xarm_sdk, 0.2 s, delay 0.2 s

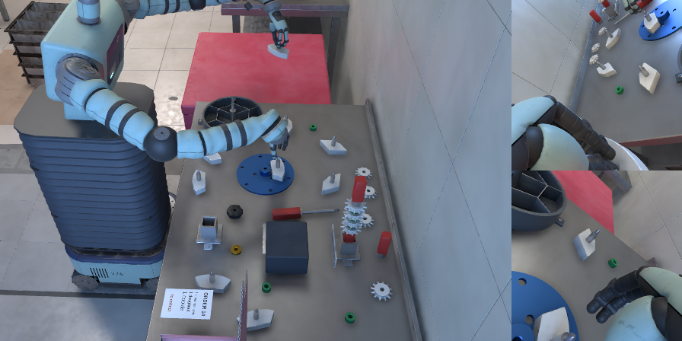R 639 -199 94, 0 1 -100, 39 92 0, 36, tips 13 15 104, 18 63 105, 4 64 105. L 629 268 197, 1 0 -100, -62 78 0, 4, tips 12 -29 104, 18 -43 105, 3 -48 105. Base. Camera 626 -1315 1089, -4 72 -69, 100 5 0
right.set_servo_cartesian([639.3, -198.9, 94.3, 179.8, -0.3, 157.3])
right.set_gripper_position(380)
right.move_thumb(12.8, 14.9, 104.1)
right.move_index(18.1, 63.4, 105.5)
right.move_middle(3.6, 63.7, 105.1)
left.set_servo_cartesian([628.8, 267.8, 196.6, -179.9, 0.3, -141.4])
left.set_gripper_position(46)
left.move_thumb(12.2, -28.6, 104.4)
left.move_index(17.7, -42.8, 105.4)
left.move_middle(3.3, -48.4, 105.3)
base.move(0.0, 0.0, 0.0)

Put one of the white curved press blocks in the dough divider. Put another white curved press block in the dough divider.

right.set_servo_cartesian([639.5, -198.7, 90.4, 180.1, 0.0, 157.1])
right.set_gripper_position(364)
right.move_thumb(12.9, 17.5, 104.2)
right.move_index(18.2, 60.9, 105.5)
right.move_middle(3.6, 61.3, 105.1)
left.set_servo_cartesian([628.4, 267.8, 197.3, -179.9, 0.4, -141.4])
left.set_gripper_position(0)
left.move_thumb(12.9, -40.0, 100.6)
left.move_index(17.1, -37.9, 103.4)
left.move_middle(3.9, -41.9, 102.3)
base.move(-0.1, 0.1, 0.0)
